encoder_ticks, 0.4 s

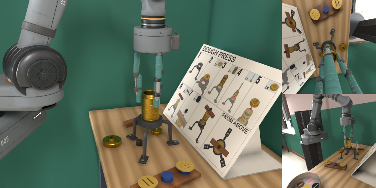R joints -11 -35 13 113 -17 64 57, 428 252 157, 0 0 -100, -46 -89 0, 51. Torso joints 710. Base. Camera 525 -483 438, -16 93 -34, 98 17 1
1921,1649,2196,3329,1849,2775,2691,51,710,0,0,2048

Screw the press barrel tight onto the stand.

1920,1650,2194,3331,1850,2774,2702,66,710,0,0,2048
